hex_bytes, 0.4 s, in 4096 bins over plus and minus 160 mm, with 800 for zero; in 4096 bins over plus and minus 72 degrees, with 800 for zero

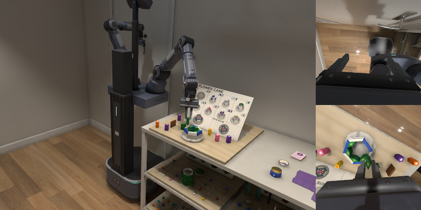R 220 627 1428, 0 100 1, -98 0 20, 17. L -160 376 2315, 0 100 0, 74 0 -67, 110. Base. Camera 776, 1 36 93, 100 -4 0

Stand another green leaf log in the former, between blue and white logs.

89D7E28768037F3810E28800800800800800800000800800800
